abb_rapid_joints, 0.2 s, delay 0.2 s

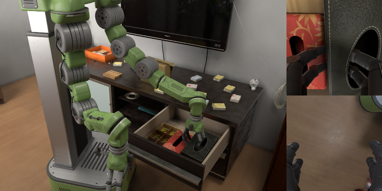R joints 43 -15 28 101 116 152 -16, 318 -415 544, 0 0 -100, 0 100 0, 126, tips 18 -74 147, 18 74 147, -18 74 147, -18 -74 147. L joints -19 28 20 28 153 90 -32, 568 30 425, 0 0 -100, 91 -40 0, 27, tips 19 22 145, 18 -21 145, -18 -20 145, -18 21 145. Torso joints 435. Base. Camera 564 -1054 1271, -21 86 -47, 97 24 0
T_ROB_R: MoveAbsJ [42.5,-15.2,28.4,101.3,116.3,152.3,-16.3], vmax, fine, tool0;
T_ROB_R: g_MoveTo 126.1;
T_ROB_R: Set_thumb [18.4,-73.8,146.7];
T_ROB_R: Set_index [18.4,73.7,146.7];
T_ROB_R: Set_middle [-18.4,73.7,146.7];
T_ROB_R: Set_ring [-18.4,-73.7,146.7];
T_ROB_L: MoveAbsJ [-18.9,28.1,20.0,27.7,153.2,90.5,-31.7], vmax, fine, tool0;
T_ROB_L: g_MoveTo 26.6;
T_ROB_L: Set_thumb [18.6,21.6,145.4];
T_ROB_L: Set_index [18.4,-21.0,145.3];
T_ROB_L: Set_middle [-18.4,-20.4,145.3];
T_ROB_L: Set_ring [-18.4,20.6,145.3];
Set_torso [435.0];
Set_base [0.0,0.0,0.0];

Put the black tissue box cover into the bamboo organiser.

T_ROB_R: MoveAbsJ [42.5,-15.2,28.4,101.3,116.2,152.3,-16.3], vmax, fine, tool0;
T_ROB_L: MoveAbsJ [-18.9,29.0,18.5,27.2,154.0,88.8,-31.1], vmax, fine, tool0;
T_ROB_L: g_MoveTo 8.3;
T_ROB_L: Set_thumb [18.6,17.0,144.5];
T_ROB_L: Set_index [18.4,-16.2,145.5];
T_ROB_L: Set_middle [-18.4,-15.6,145.3];
T_ROB_L: Set_ring [-18.4,16.2,144.4];
Set_base [-0.1,-0.1,0.0];
